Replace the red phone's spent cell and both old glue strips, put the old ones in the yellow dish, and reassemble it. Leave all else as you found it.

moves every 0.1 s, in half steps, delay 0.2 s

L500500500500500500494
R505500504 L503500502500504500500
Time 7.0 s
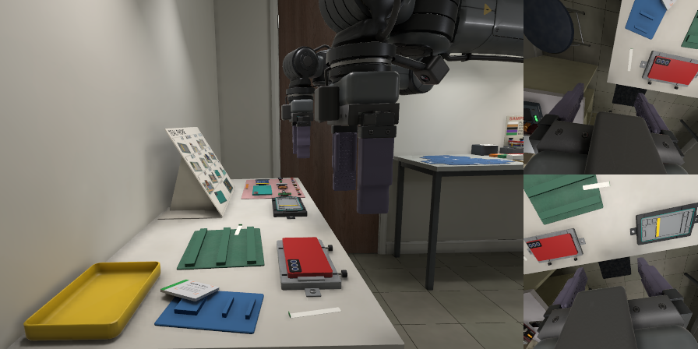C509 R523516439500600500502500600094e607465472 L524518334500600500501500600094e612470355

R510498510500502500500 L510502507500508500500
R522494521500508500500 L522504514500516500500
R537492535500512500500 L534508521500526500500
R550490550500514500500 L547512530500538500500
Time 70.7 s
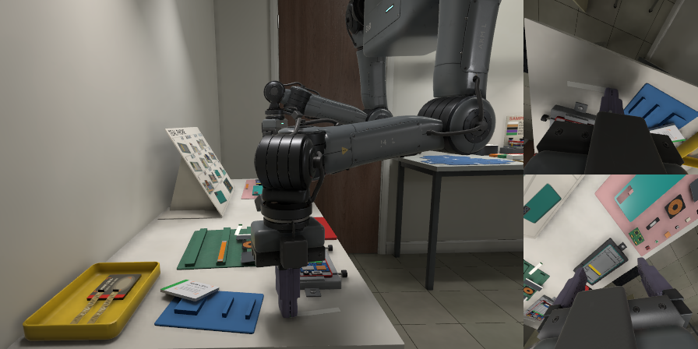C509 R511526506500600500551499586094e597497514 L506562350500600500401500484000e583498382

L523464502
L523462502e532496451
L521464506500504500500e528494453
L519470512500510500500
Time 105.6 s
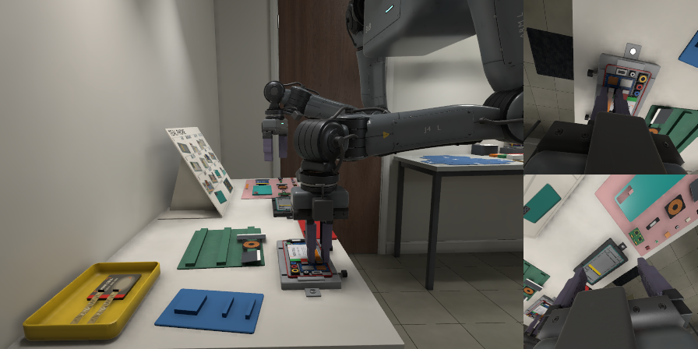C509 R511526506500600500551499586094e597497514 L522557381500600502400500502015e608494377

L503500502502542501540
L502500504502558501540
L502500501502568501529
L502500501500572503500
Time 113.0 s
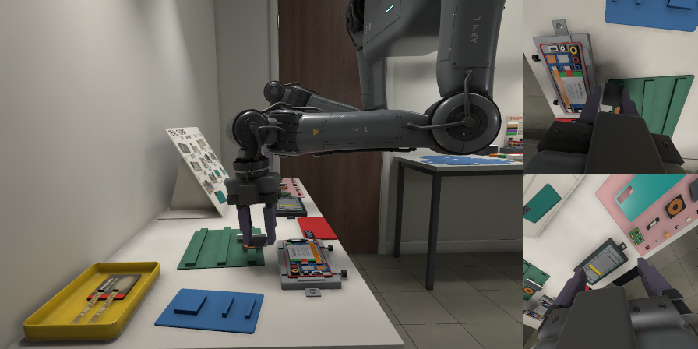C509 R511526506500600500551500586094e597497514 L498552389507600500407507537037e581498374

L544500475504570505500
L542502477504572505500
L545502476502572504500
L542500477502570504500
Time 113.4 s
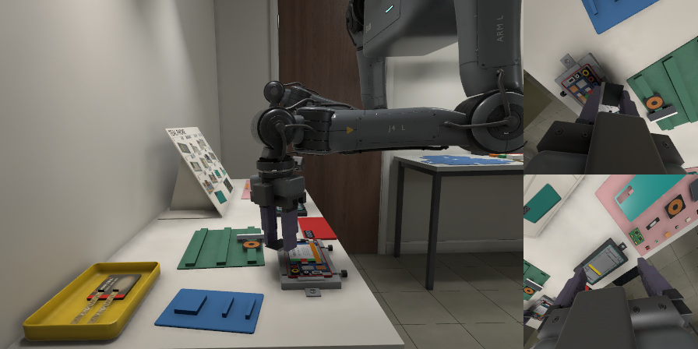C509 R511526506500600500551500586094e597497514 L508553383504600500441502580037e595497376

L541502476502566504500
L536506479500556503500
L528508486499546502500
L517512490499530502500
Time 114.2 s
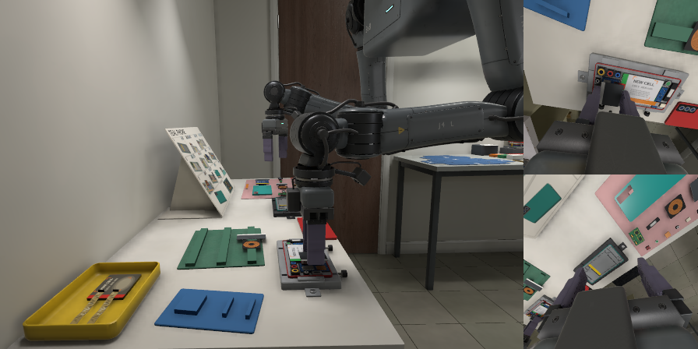C509 R511526506500600500551499586094e597497514 L520556377500600500502500600037e610494383

hold
hold
L500506500
L500512500
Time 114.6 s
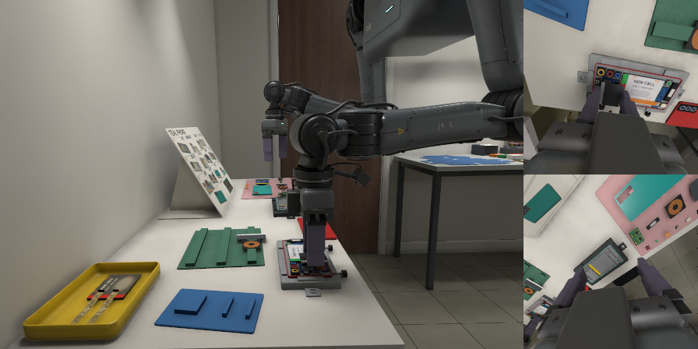C509 R511526506500600500551499586094e597497514 L519556377500600500501500600037e609494383

L500512500
L498510499500500500510
L498506499500500500507
hold
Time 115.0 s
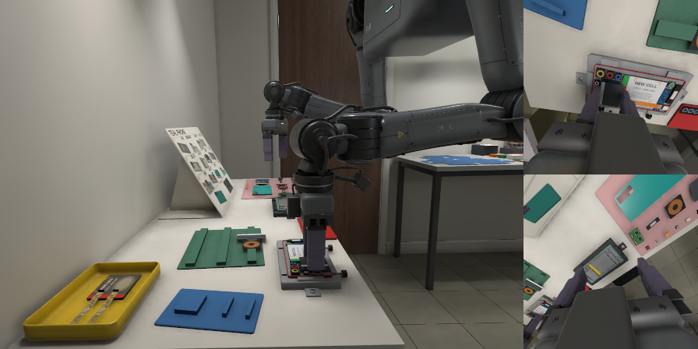C509 R511526506500600500551499586094e597497514 L519558377500600500501500600037e609494383

hold
hold
hold
hold
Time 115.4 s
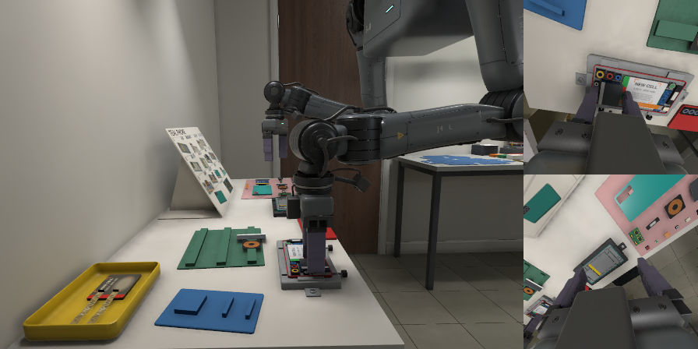C509 R511526506500600500551499586094e597497514 L519558377500600500501500600044e609494383

hold
hold
L502492501
L502484501500500500470
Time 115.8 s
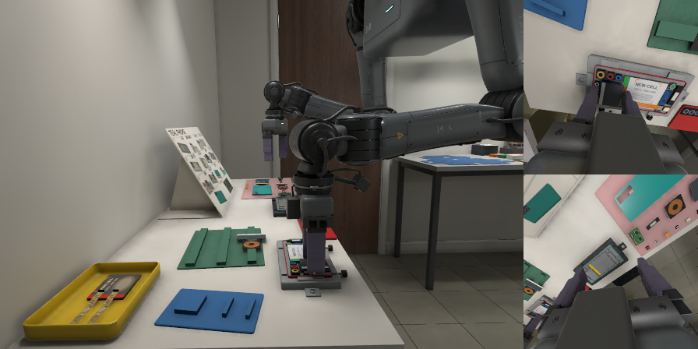C509 R511526506500600500551499586094e597497514 L519558377500600500501500600044e609494383

L500488500
hold
hold
hold
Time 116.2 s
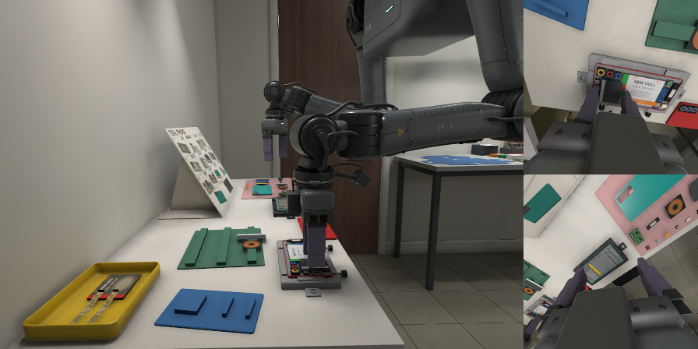C509 R511526506500600500551500586094e597497514 L519556377500600500501500600027e609494383

hold
hold
L500506500
L500512500
L503514500
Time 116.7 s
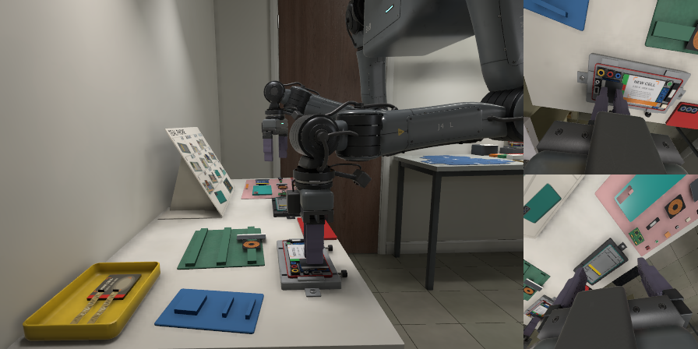C509 R511526506500600500551499586094e597497514 L519556377500600500501500600014e609494383

L504514501
L507518500
L509522502
L510524503
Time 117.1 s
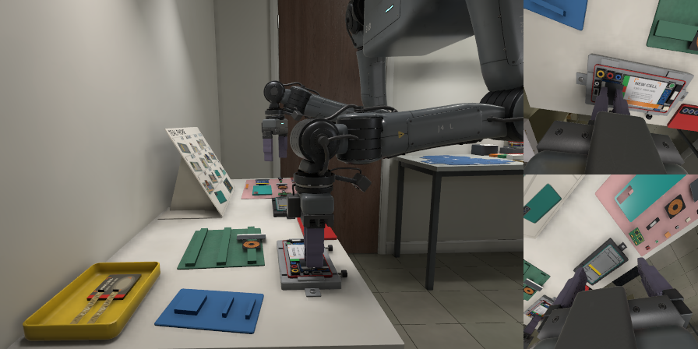C509 R511526506500600500551500586094e597497514 L519558377499600500501500600014e610494383

hold
hold
hold
L507514500
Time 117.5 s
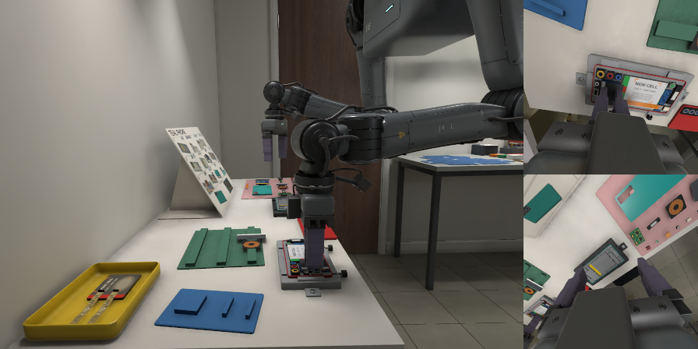C509 R510526506500600500551500586094e597497514 L519558377499600500501500600014e610494383

L504506501
L503496500
L500486500498502499540
L496478502500504500540
L492478507500508500540
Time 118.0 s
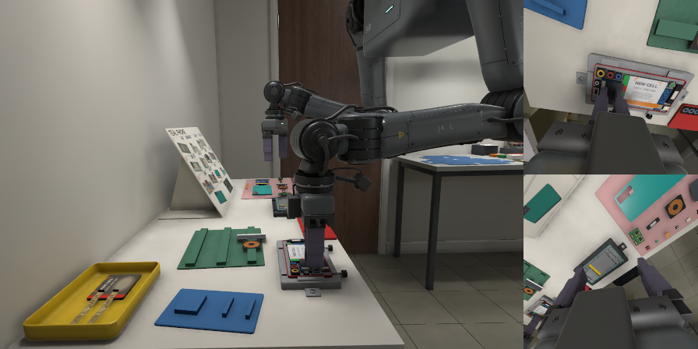C509 R511526506500600500551499586094e597497514 L520557377500600500502500600014e610494382

L487484520500518500540
L477488530500530500540
L469494542500544500540
L465498554500554500532
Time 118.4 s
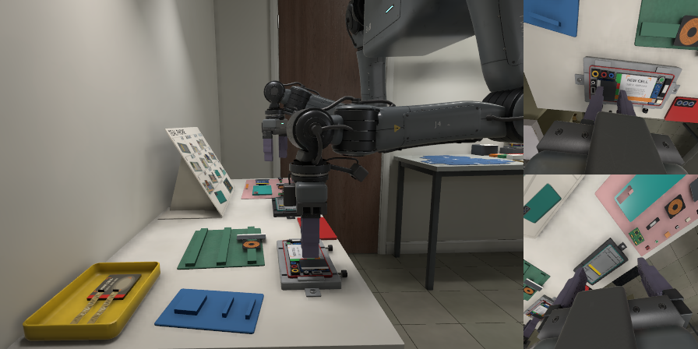C509 R511526506500600500551499586094e597497514 L517553381500600500516500599043e607495380

L460500560500562500500
L456500565500566500500
L455500566500566500500
L455500566500568500500
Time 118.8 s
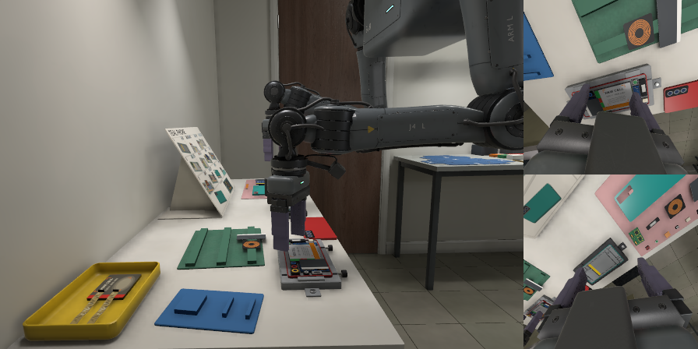C509 R511526506500600501551499586094e597497514 L508553394500600499558501581075e597497379

L455500566503568500500
L456500565503566500500
L459502562500562500500
L461506556500556500500
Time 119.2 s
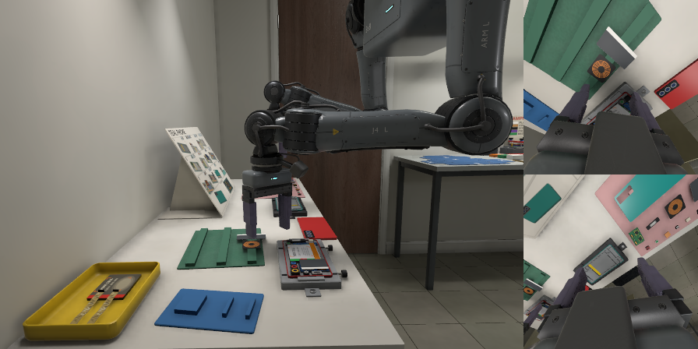C509 R511526506500600501551499586094e597497514 L498553408500600500591500541075e584498383

L469514544500544500500
L478520533502532501500
L490522517502520501500
L495518506500508500500
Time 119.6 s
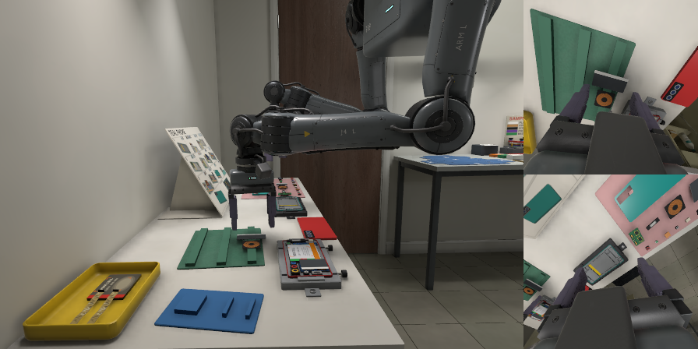C509 R511526506500600501551499586094e597497514 L491555418500600499600500510075e575498385

L499512502500502500500
hold
hold
hold
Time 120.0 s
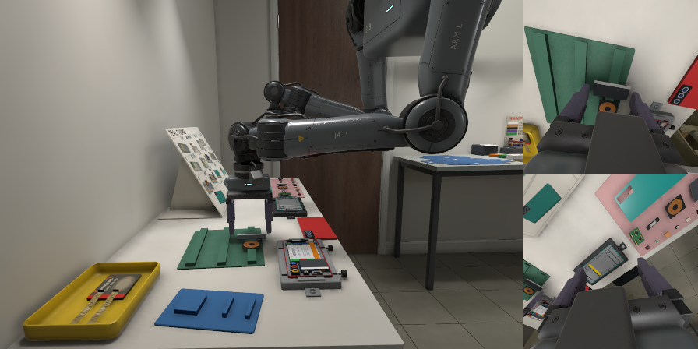C509 R511526506500600500551499586094e597497514 L490558419500600500600500503075e572498385

L500506500
L502514501500502500500
L502516501
L500514500
L500508500
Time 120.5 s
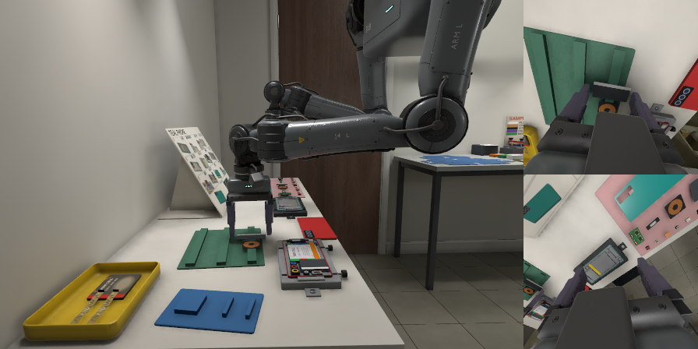C509 R511526506500600500551499586094e597497514 L490560420500600500600500502075e572498384

hold
hold
L500500500500500500486
hold
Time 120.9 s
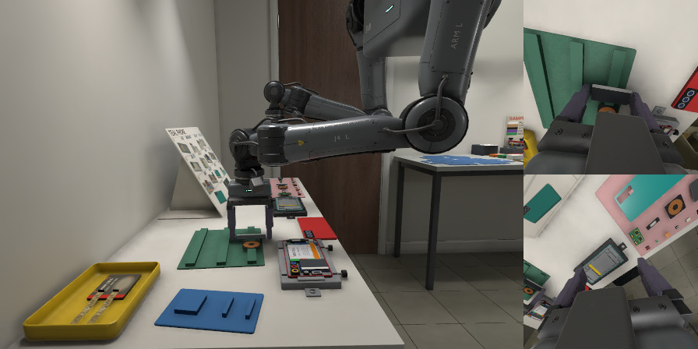C509 R511526506500600500551499586094e597497514 L490562420500600500600500502075e572498384

hold
hold
hold
hold
hold
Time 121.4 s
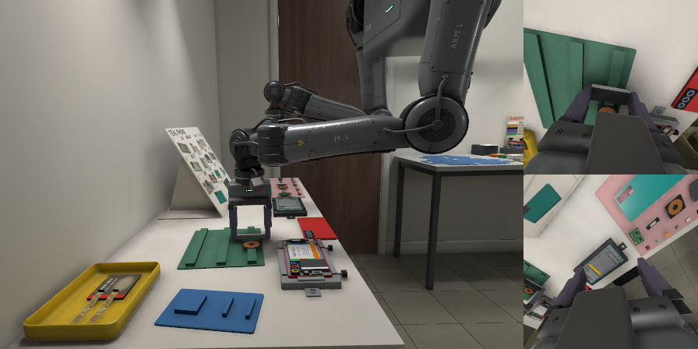C509 R511526506500600500551499586094e597497514 L490562419500600500600500502067e572498384

hold
L500492500
L503480500
L509468494
L521464486
L543470472500502500500
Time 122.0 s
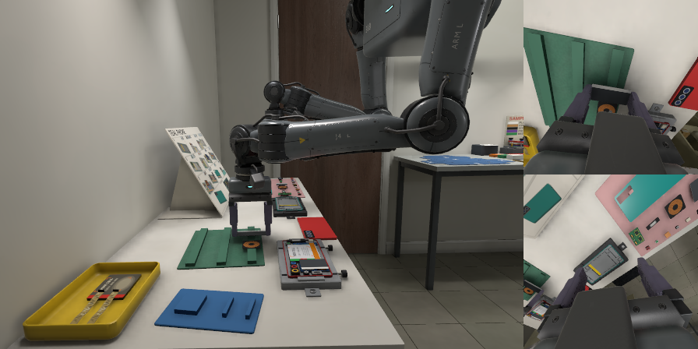C509 R511526506500600500551499586094e597497514 L491557419500600500600500502067e574498385

L563480463
L578490453498502499500
L579500452498504499500
L568506456
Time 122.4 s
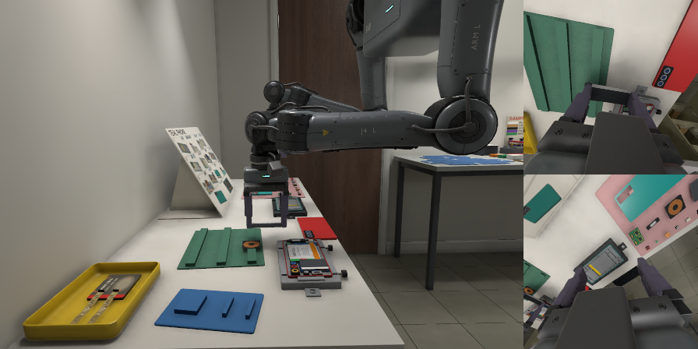C509 R511526506500600500551500586094e597497514 L504552411500600500600500501067e589498384

L554510465501502498500
L534512478
L518514489
hold
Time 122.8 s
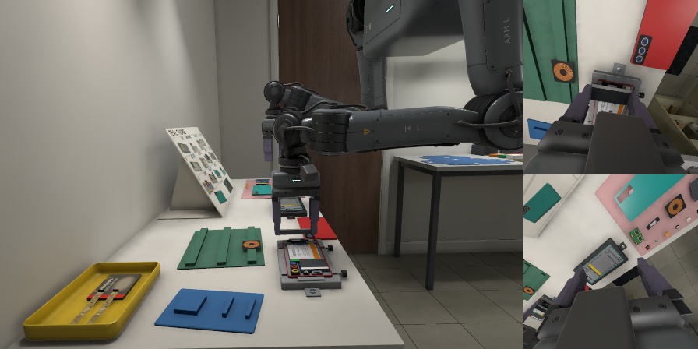C509 R511526506500600500551500586094e597497514 L516554404500600500600500499067e602496381

hold
hold
L502508501
L502514501
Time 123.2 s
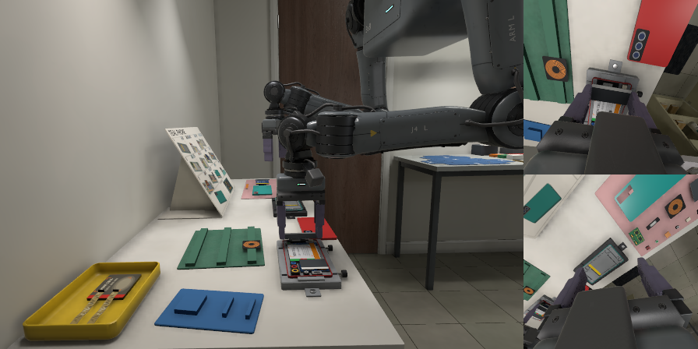C509 R511526506500600500551499586094e597497514 L517555403500600500600500499067e602496380

L500514500499502502500
L499512502499502502510
L500508500500500500507
hold
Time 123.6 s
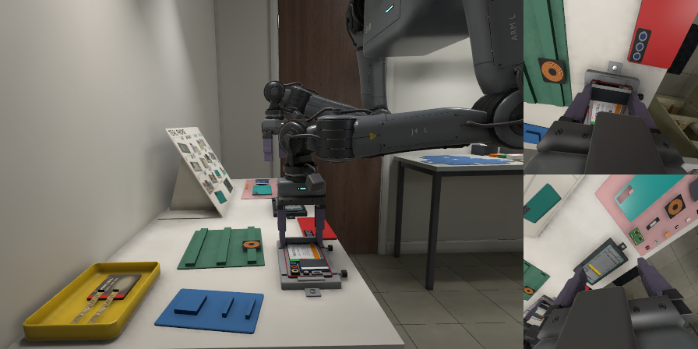C509 R511526506500600500551499586094e597497514 L517558403500600499600500498067e602496377

hold
hold
hold
hold
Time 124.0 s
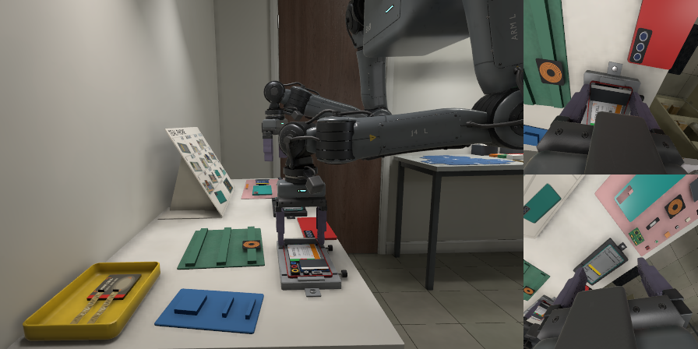C509 R511526506500600500551499586094e597497514 L517559403500600500600500498074e602496377

hold
L500490500
L500482500500500500470
L502488501
hold
L500500500
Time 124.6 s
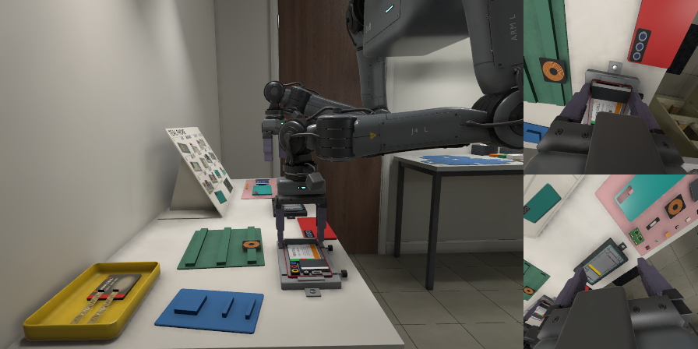C509 R511526506500600500551499586094e597497514 L517556403500600500600500498074e602496379

hold
hold
hold
L500506500
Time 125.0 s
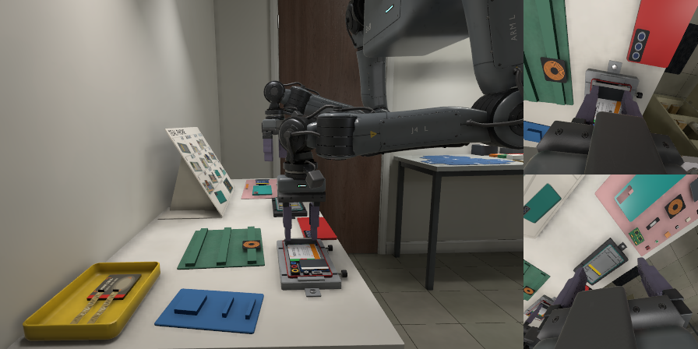C509 R511526506500600500551499586094e597497514 L517556403500600500600500498044e602496379

L500512500
L502514501
L504514501
L507518500
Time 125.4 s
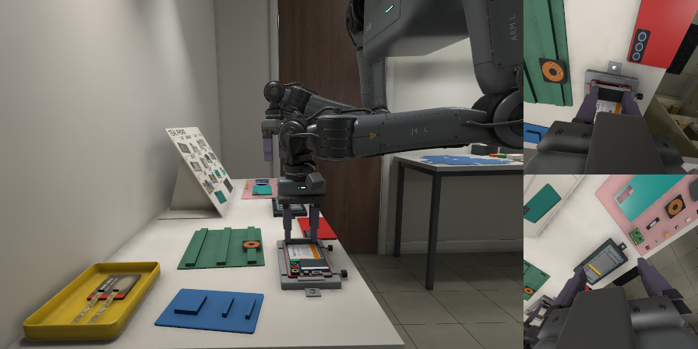C509 R511526506500600500551499586094e597497514 L517558403500600500600500498044e602496377

L509524502
hold
hold
L509522502
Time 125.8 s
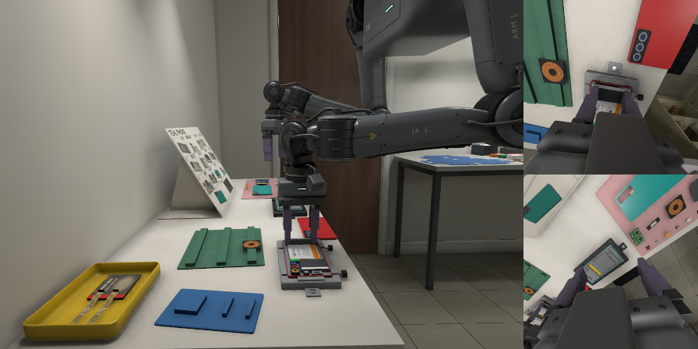C509 R510526506500600500551500586094e597497514 L517558403499600500600501498044e602496377

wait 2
L507514500
L504506501
L502498501
L498488499500500500503
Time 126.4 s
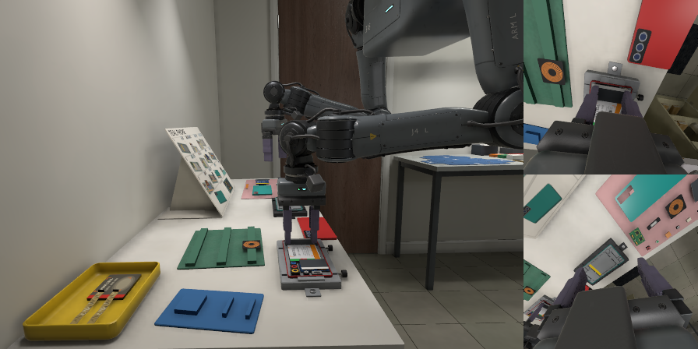C509 R510526506500600500551500586094e597497514 L517558403500600500600500498044e602496377

L492478501
L482476504
L460480507500498500500
L439488511500496500500
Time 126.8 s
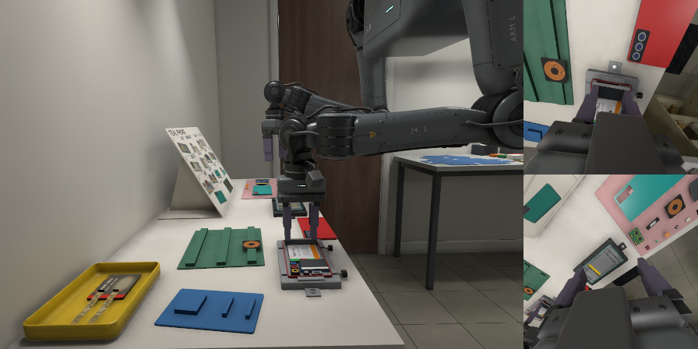C509 R511526506500600500551500586094e597497514 L516555403500600500600500498047e601496380

L419496514500494500500
L414502515500494500500
L425512513500496500500
L442520511500496500500
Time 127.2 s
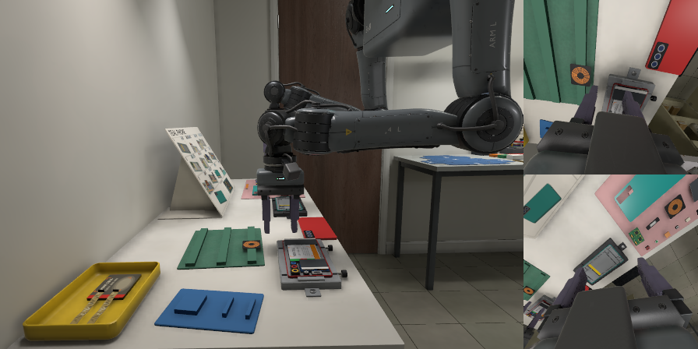C509 R511526506500600501551499586094e597497514 L502553406500600500600500501047e585498385

L466524505
L489520502
L499512502
hold
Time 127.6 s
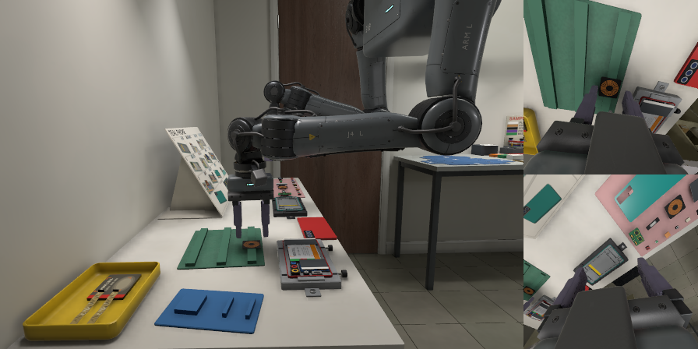C509 R511526506500600501551499586094e597497514 L491557408500600500600500504047e576498384

hold
hold
L501508498
L501516498500502500500
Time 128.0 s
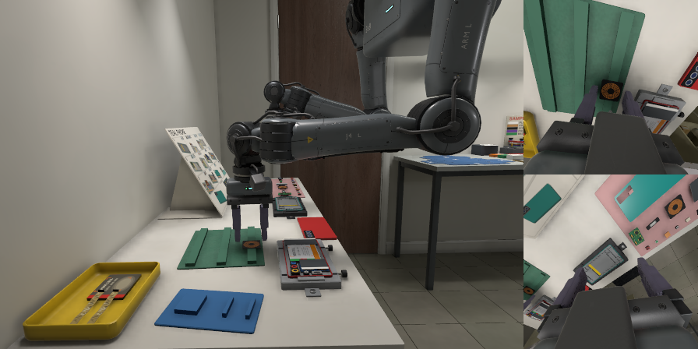C509 R511526506500600500551499586094e597497514 L491558408500600500600500504047e576498384

L500516500
L500514500
hold
hold
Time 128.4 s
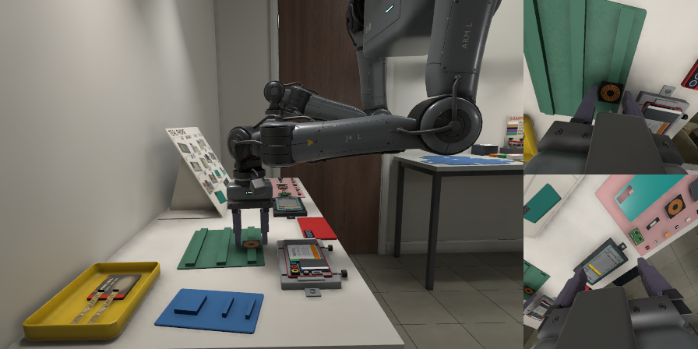C509 R511526506500600500551500586094e597497514 L491561408500600500600500503047e576498382

L499500502500500500491
hold
hold
hold
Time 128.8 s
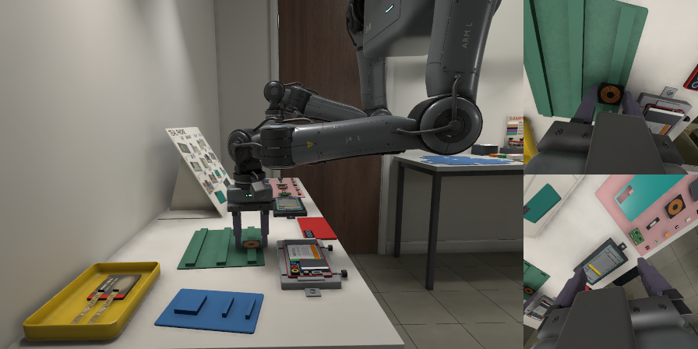C509 R511526506500600500551499586094e597497514 L491562408500600500600500503047e575498382

hold
hold
L500490500
L501480498
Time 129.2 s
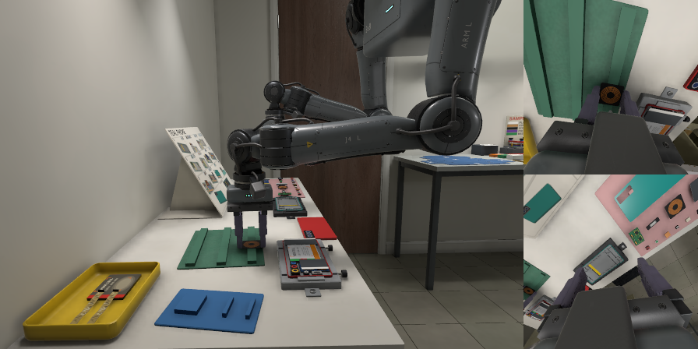C509 R511526506500600500551499586094e597497514 L491562408500600500600500503039e575498382

L509470494
L521466486500502500500
L540470473
L557480461500502500500
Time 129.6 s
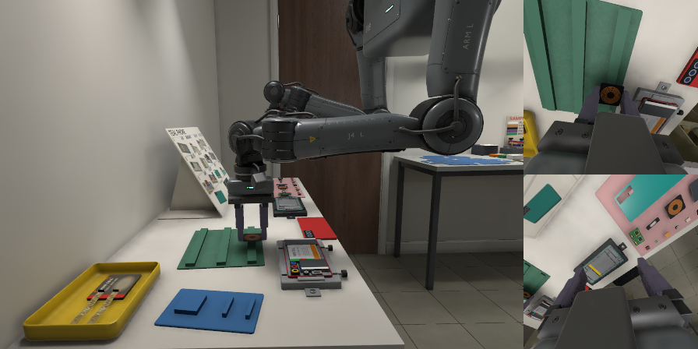C509 R511526506500600500551499586094e597497514 L493556407500600500600500502039e579498384

L570492453500504500500
L574500448500504500500
L565506454500504500500
L552510464
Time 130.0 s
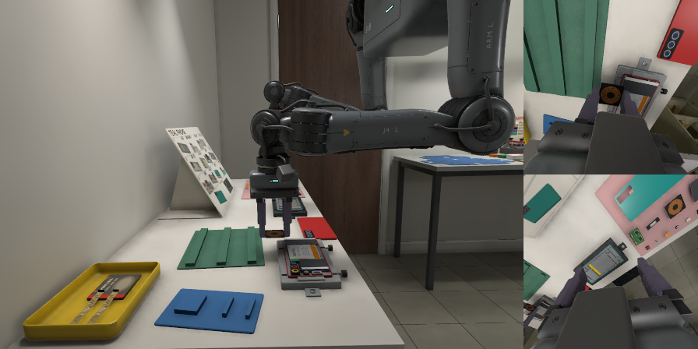C509 R511526506500600500551500586094e597497514 L507553397500600500600500500039e595497385

L532512477
L516514489498502499500
L504510495
hold
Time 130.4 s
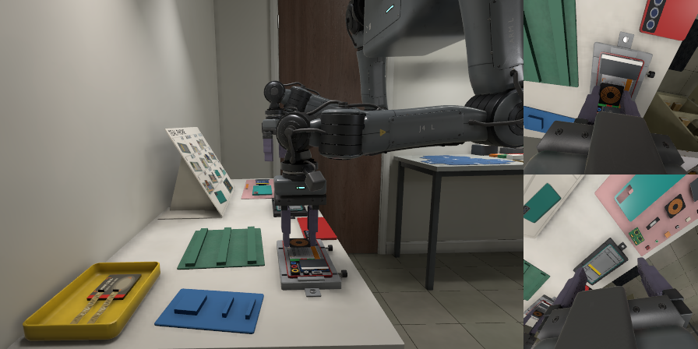C509 R511526506500600500551500586094e597497514 L515555391500600500600500498039e603496383

L500500500
hold
hold
L500506503
L500510503
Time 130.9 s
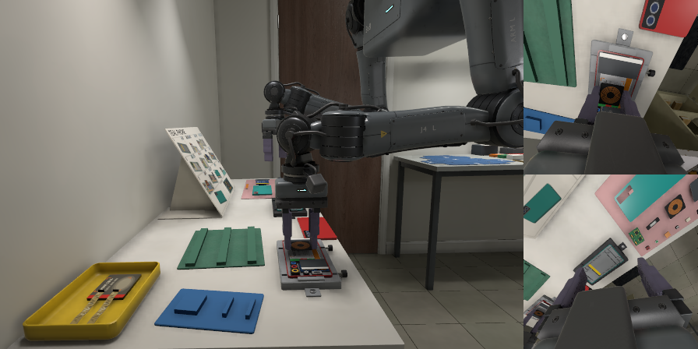C509 R511526506500600500551499586094e597497514 L516556391500600500600500498039e603496383

L502512501
L500510500502500501506
hold
L500502500
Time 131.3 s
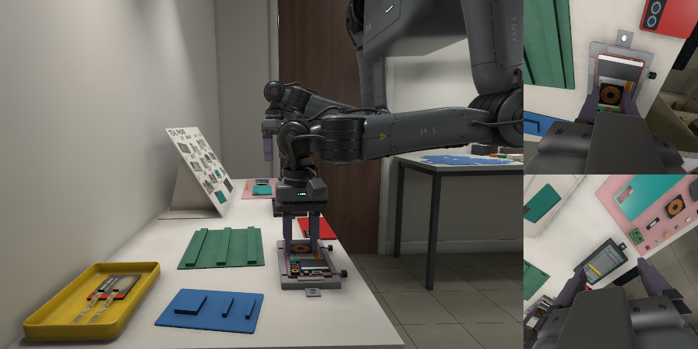C509 R511526506500600500551499586094e597497514 L516558391500600500600500498039e603496381

hold
hold
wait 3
L502492501
L502486501500500500469
